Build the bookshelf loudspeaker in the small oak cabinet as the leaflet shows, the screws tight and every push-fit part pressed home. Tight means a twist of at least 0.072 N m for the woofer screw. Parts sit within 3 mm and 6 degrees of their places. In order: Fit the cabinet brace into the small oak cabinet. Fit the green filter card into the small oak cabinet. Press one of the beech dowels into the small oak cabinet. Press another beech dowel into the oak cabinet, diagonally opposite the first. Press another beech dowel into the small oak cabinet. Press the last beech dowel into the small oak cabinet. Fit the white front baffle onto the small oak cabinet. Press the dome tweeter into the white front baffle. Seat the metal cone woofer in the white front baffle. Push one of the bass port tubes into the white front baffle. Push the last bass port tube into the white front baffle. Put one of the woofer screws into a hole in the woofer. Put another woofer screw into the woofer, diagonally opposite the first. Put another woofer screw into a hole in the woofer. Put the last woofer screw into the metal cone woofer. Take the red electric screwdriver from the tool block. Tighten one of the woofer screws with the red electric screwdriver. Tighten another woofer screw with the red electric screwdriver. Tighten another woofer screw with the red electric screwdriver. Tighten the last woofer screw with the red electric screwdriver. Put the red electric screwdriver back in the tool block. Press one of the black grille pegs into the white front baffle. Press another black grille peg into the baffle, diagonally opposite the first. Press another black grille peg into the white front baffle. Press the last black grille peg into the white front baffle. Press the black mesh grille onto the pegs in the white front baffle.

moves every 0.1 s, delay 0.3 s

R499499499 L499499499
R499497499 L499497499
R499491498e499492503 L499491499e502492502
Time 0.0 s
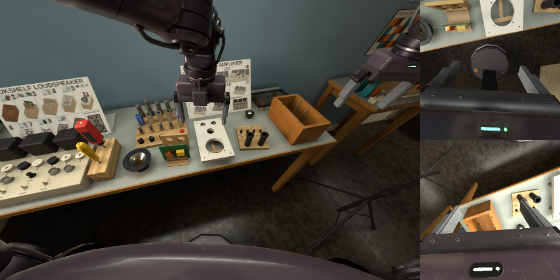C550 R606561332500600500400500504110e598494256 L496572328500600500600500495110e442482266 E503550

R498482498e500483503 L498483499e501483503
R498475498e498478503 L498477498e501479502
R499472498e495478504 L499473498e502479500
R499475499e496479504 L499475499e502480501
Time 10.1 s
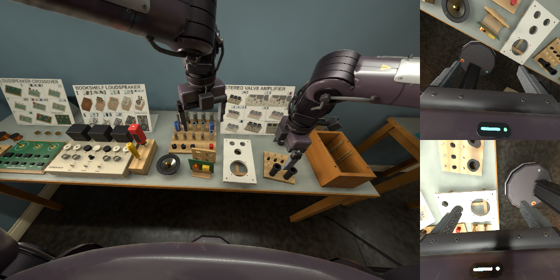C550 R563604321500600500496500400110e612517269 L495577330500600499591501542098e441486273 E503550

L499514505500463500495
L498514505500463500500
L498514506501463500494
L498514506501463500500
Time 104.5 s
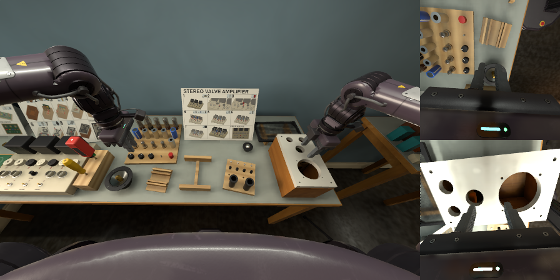C552 R603623334499600500499500400052e624538265 L429607324500600500500500400018e384520268 E500552

R459509526500500500505
R459509526
R459509526501499501505
R459509526
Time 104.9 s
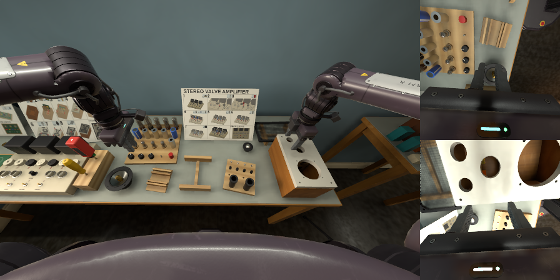C552 R587624345500600500499500400065e615534279 L429607324500600500500500400018e384520267 E500552

R462513525501500500504e461506530
R465519523
R471527519
R481535512500499500500
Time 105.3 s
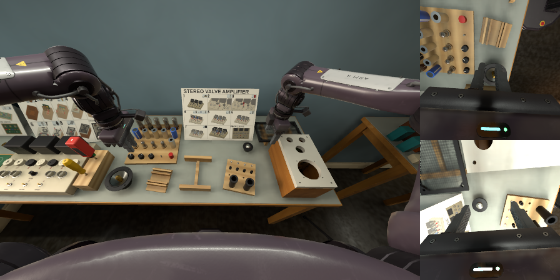C552 R569628357500600500500500400075e601536294 L429607324500600500500500400018e384520267 E500552

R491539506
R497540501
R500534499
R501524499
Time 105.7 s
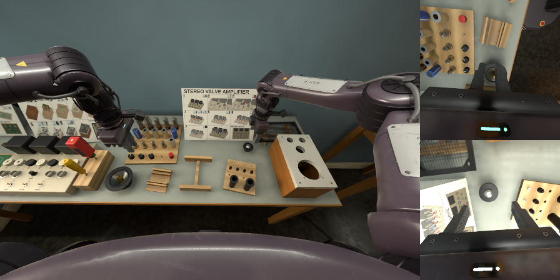C552 R556643366500600499501499400079e585546304 L429607324500600500500500400018e385520267 E500552

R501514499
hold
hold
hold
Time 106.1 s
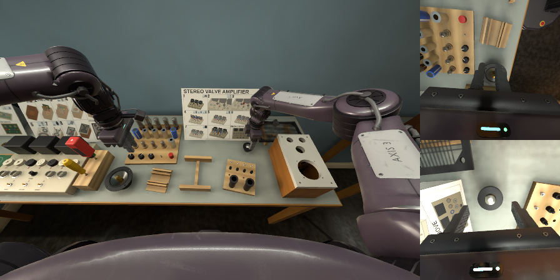C552 R556655366500600499501499400079e583552305 L429607324500600500500500400018e384520267 E500552

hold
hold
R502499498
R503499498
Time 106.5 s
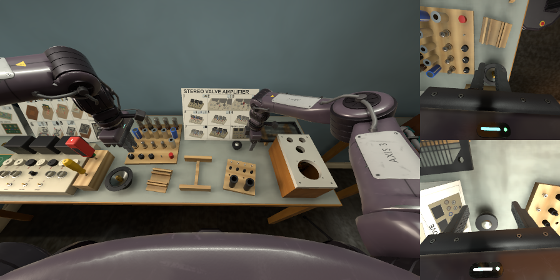C552 R556657366500600500501500400079e583553305 L429607324500600500500500400018e384520267 E500552

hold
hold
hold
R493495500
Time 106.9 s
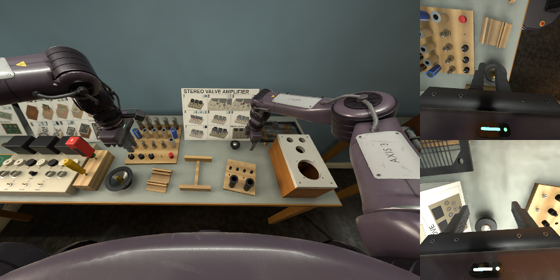C552 R556657366500600500501500400079e583553305 L429607324500600500500500400018e384520267 E500552

R485491502
R475493505
R469499507
R474505505
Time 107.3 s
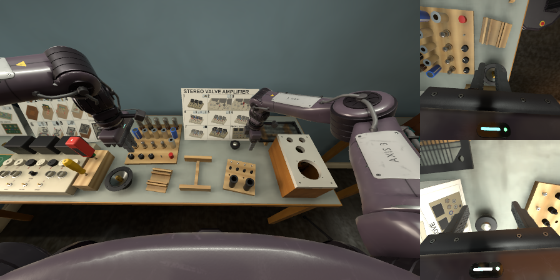C552 R553655367500600500501500400079e581552306 L429607324500600500500500400018e384520267 E500552

R483507503
R493504500
R499501498501500501500
hold
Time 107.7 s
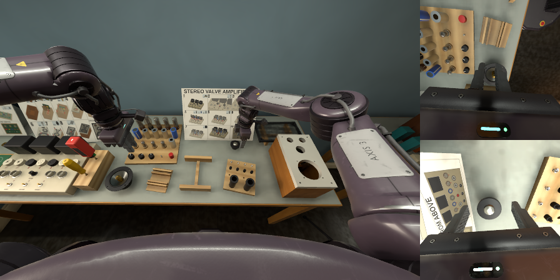C552 R543656370500600500501500400079e573554308 L430607324500600500500500400018e385520267 E500552

hold
R496505499
R492510500
R492514499
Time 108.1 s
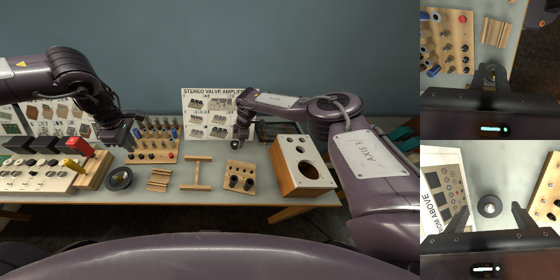C552 R541657370500600500501500400079e571555308 L429607324500600500500500400018e384520267 E500552

R493514499500500500500
R497513498
R500509498
R501505498
